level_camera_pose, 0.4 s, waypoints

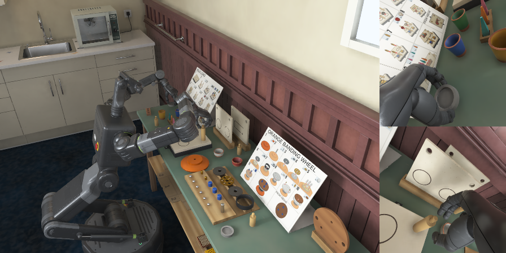R 36 966 1635, 3 100 -1, 96 -2 29, 33, tips 15 23 124, 24 71 125, 6 71 125, -10 41 64, -21 40 57. L -177 1074 2157, 0 100 0, -84 0 55, 49, tips 15 -15 124, 24 -79 125, 6 -79 125, -10 -40 59, -21 -39 53. Base. Camera 1120, -2 51 86, 100 4 0
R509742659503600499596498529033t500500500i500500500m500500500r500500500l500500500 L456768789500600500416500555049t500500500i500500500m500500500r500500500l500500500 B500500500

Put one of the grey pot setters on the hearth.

R513739637503600500597497523069t500482500i500518500m500518500r500500502l500500502 L456758765500600500416500555034t500497500i500502500m500502500r500499502l500499502
